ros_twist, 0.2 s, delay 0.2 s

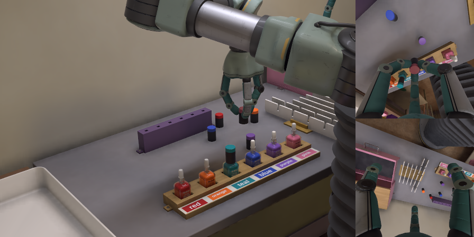R 433 -130 300, 0 0 -100, 0 100 0, 142, tips 0 -82 147, 71 41 147, -71 41 147. L 453 180 123, 0 0 -100, 19 -98 0, 17, tips 0 16 146, 14 -8 146, -15 -9 145. Base. Camera -531 749 616, 85 -34 -41, -40 -91 -6

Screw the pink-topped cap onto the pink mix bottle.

right_twist: {linear: {x: 0.000, y: 0.000, z: 0.000}, angular: {x: 0.00, y: 0.00, z: 0.00}}
right_gripper: {position: 0.142}
right_thumb: {thumb_x: 0.000, thumb_y: 0.000, thumb_z: 0.000}
right_index: {index_x: 0.000, index_y: 0.000, index_z: 0.000}
right_middle: {middle_x: 0.000, middle_y: 0.000, middle_z: 0.000}
left_twist: {linear: {x: -0.027, y: -0.060, z: 0.013}, angular: {x: 0.00, y: 0.03, z: 1.92}}
left_gripper: {position: 0.002}
left_thumb: {thumb_x: 0.000, thumb_y: 0.005, thumb_z: 0.000}
left_index: {index_x: 0.000, index_y: 0.000, index_z: 0.000}
left_middle: {middle_x: 0.000, middle_y: 0.000, middle_z: 0.000}
cmd_vel: {linear: {x: 0.000, y: 0.000}, angular: {z: 0.00}}
